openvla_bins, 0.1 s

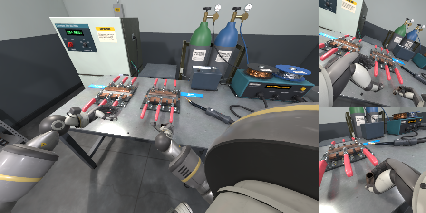R 17 123 632, -42 15 90, 82 -37 44, 18, tips 13 22 105, 18 53 106, 3 54 105, -10 47 102, -23 49 92. L -206 35 495, 86 23 46, 23 62 -75, 50, tips 13 -8 105, 18 -71 105, 3 -71 105, -10 -71 102, -23 -73 92. Head -36 40. Camera 541, 0 -77 -64

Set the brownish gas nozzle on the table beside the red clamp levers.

128 128 128 128 128 128 59 128 128 128 128 128 128 128 128 128 128 128 128 128 128 128 128 128 128 128 128 128 159 128 128 128 128 128 128 128 128 128 128 128 128 128 128 128 128 128
